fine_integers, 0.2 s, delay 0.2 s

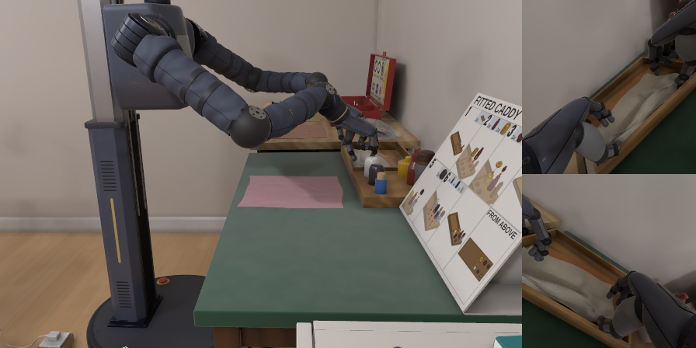R 618 -4 804, 10 13 -99, 99 4 11, 21, tips 15 22 124, 15 72 125, 6 43 74, -10 40 66, -21 39 60. L 602 174 806, 8 -14 -99, -97 21 -11, 34, tips 15 -23 125, 24 -72 125, 6 -72 126, -10 -40 66, -21 -39 59. Base. Camera 453 -1313 1150, -10 95 -29, 100 9 -3
61772,-430,80350,-21549,-22558,-2545,2074,1526,2185,12411,1524,7194,12538,611,4323,7424,-999,4020,6640,-2105,3891,5959,60226,17378,80593,19446,-24167,2484,3435,1484,-2257,12451,2403,-7191,12539,606,-7192,12556,-994,-4019,6605,-2140,-3874,5914,0,0,0

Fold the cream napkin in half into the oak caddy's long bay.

61792,-422,80501,-21549,-22558,-2543,2072,1521,2198,12412,1500,7180,12529,626,4351,7414,-1003,4042,6620,-2070,3878,5970,60153,17437,80573,19441,-24165,2479,3866,1487,-1766,12436,2402,-7208,12545,602,-7185,12560,-997,-4027,6631,-2114,-3875,5914,-3,0,-4
